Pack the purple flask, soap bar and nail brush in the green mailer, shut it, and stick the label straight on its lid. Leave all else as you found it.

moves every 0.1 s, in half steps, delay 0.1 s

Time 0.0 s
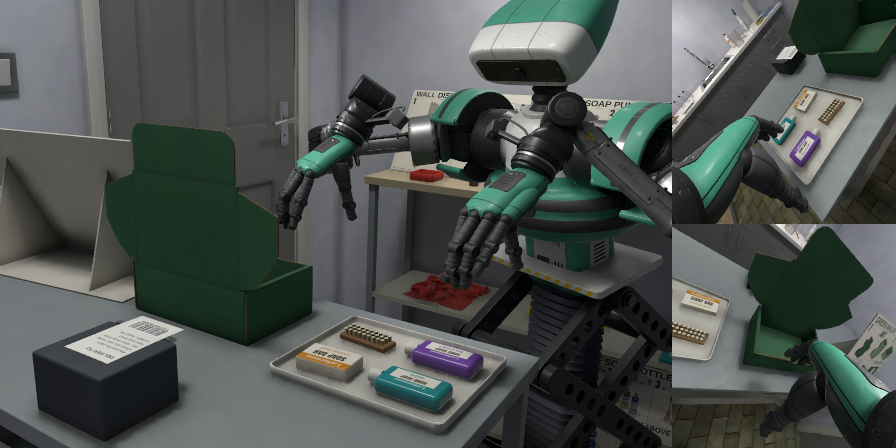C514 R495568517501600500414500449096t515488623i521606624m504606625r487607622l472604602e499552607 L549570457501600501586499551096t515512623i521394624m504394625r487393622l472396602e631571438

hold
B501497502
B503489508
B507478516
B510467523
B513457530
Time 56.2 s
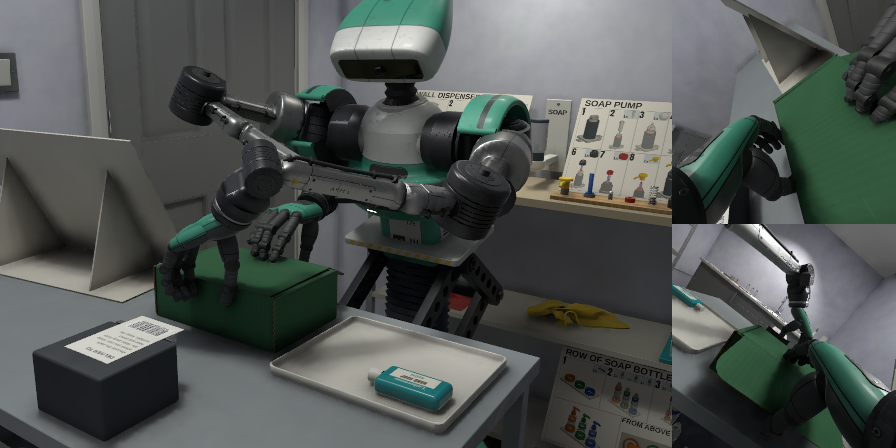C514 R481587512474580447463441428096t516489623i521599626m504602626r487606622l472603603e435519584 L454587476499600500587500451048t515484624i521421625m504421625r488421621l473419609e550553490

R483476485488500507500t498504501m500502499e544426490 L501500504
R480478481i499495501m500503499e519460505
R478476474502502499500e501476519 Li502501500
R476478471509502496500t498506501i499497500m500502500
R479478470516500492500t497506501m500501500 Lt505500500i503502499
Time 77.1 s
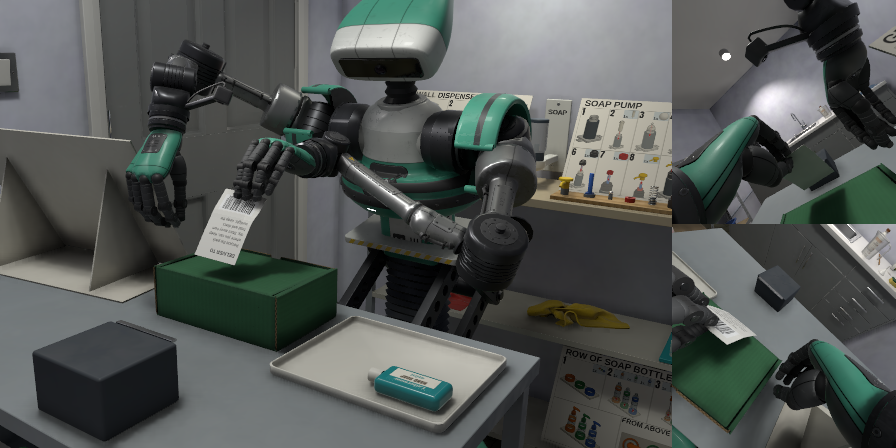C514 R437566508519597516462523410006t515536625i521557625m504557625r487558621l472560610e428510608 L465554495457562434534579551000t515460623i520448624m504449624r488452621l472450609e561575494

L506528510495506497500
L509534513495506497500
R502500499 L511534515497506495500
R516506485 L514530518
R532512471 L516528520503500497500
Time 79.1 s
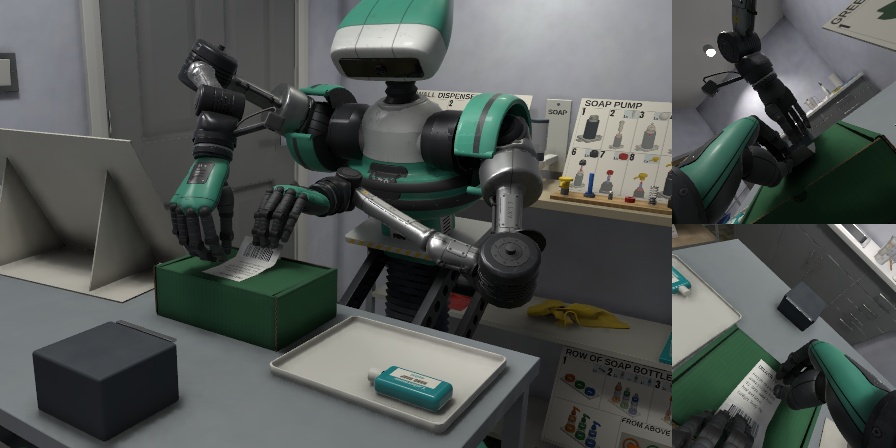C514 R459574488519597516461523411006t515536625i521557625m504558625r487558621l472560610e439510585 L471575504459567438543574552000t515460623i520448624m504449624r488452621l472450609e569583497

R524518485 Lt500501500i500499500m500499500r500499500l500499500
R514524493 Li500498500m500498500r500498500l500498500
R505528497 Lt500502500i500498500m500497500r500497500l500497500
R502526499 Lt500503500i500497500m500497500r500497500l500497500
R502518500 L500498498t500507500i500493500m500493500r500493500l500495500
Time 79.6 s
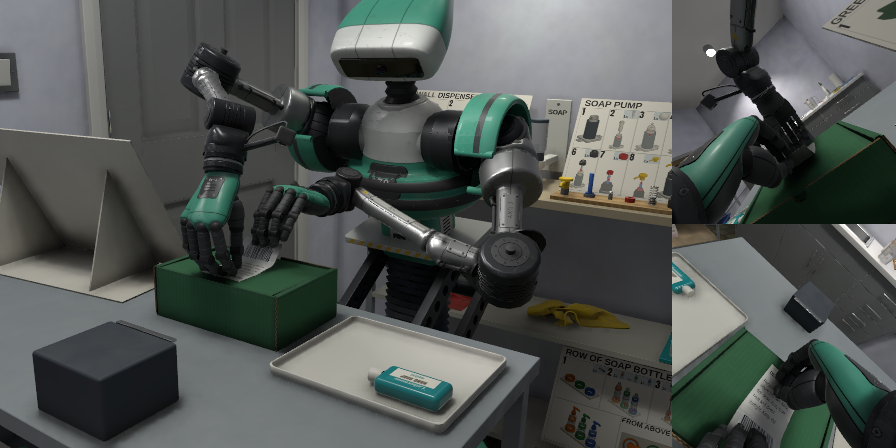C514 R462579486519597516461522411004t515536625i521556625m504555624r487558621l472560610e440512582 L471575504458567438543574552002t515463623i520446625m504446624r488449621l472447609e569583497

L499498498t500509501i500492501m500492501r500490500l500490500
Ri500502501m500503502r500501501 L497496495t500509501m500493501r500489500l500492500
R501514504m500504502 L498496500t500508501i501497500l500493500
Ri500504502 L509496513i501498500l500496500
Rm500506503 L522498528t499503501l500497500e497502503
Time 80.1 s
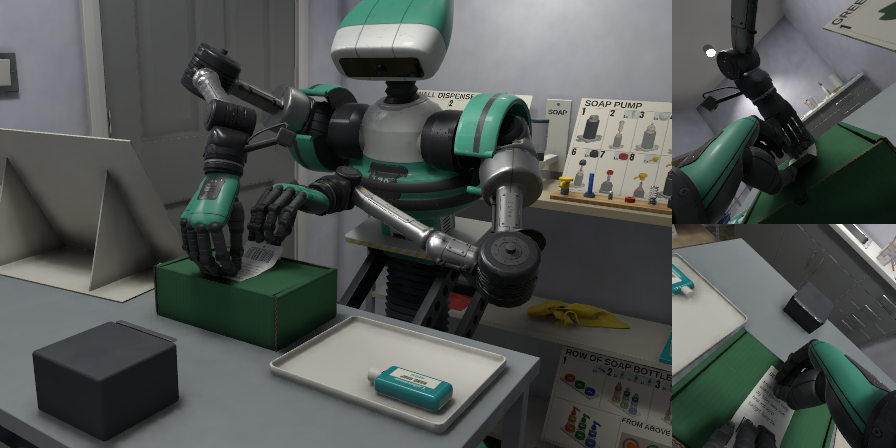C514 R462579486519597515461522411003t515536625i521555625m504555624r488557621l472560610e440512582 L472574505458567438543574552022t516475624i521438625m504437625r488436621l473436609e568583497

R501514504502498499500 L533498525502494500500t499500501e497504503
Ri500505502m500506503 L539498510502486500500t500495500e496508507
Rm500506503 L546498491504476501500t500494500e501526519
R501514502i501505502m500507503 L551496476506468501500e507540531
R501500502i501506501r500501500 L557494463506466501500e512546536
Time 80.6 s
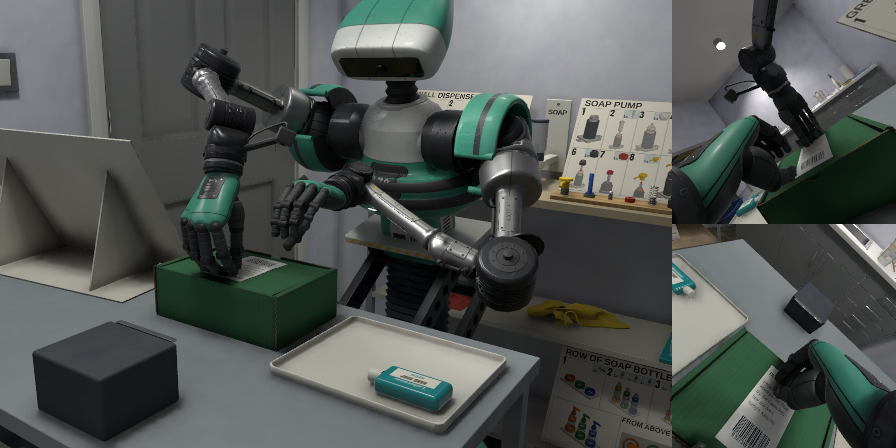C514 R463579486519597515461522410004t515536625i521555625m504556625r488558622l472560610e440512582 L483573506467568435533573559018t515471625i521437625m504437625r488436621l473434609e569588501

R501486502m499507503 L559494455506464501500e516546537
R500480500 L560494441504464501500e523546539
R501478504i500499500 L561492429502466500500e531542543
R517486525i499497499m500497498r500499500 L559494420500468500500e536540544
R531496543m501495498 L553494418498472500500e533536543
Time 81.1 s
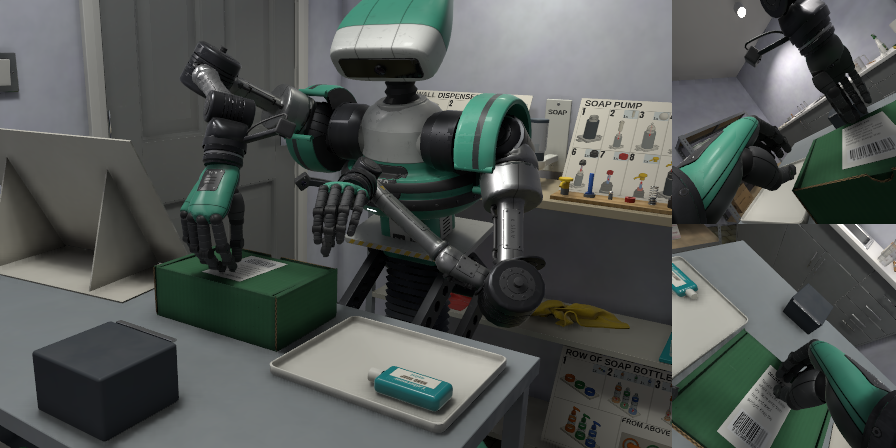C514 R464575488519597516462523410009t515536625i521559626m503562627r488558622l472560610e440510584 L499572490486571430513571569018t515470625i521437625m504437625r488436621l473434609e576599511

R532508547i500498499 L543496428496476499500e524528537
R524516537i500499500 L533498442496482499500e516520527
R512526519 L517498465e509510515
R504532507
R502524500 L500500498
